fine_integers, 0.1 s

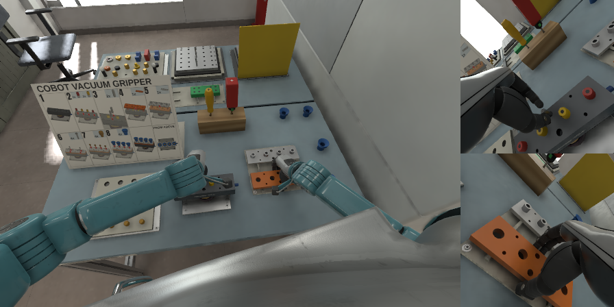R 360 -285 23, 1 0 -100, 99 -17 1, 62, tips 15 6 125, 24 82 125, 6 83 125. L 403 -27 105, 0 0 -100, -98 18 0, 6, tips 15 -31 125, 15 -62 126, 6 -43 69. Base. Head -17 56. Camera 88 -21 672, 53 -17 -83, -30 -96 0
36023,-28538,2340,23952,20227,42,6162,1531,601,12471,2386,8235,12532,604,8291,12538,40253,-2699,10465,-20122,24118,7,628,1485,-3120,12464,1542,-6162,12585,631,-4334,6900,0,0,0,-3007,9771

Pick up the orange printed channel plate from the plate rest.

35981,-28545,2350,23948,20225,55,5435,1531,822,12471,2387,7742,12532,604,7791,12538,40502,-1555,12377,-20124,24112,5,843,1492,-2933,12476,1503,-6413,12591,631,-4234,7203,0,0,0,-2984,9755
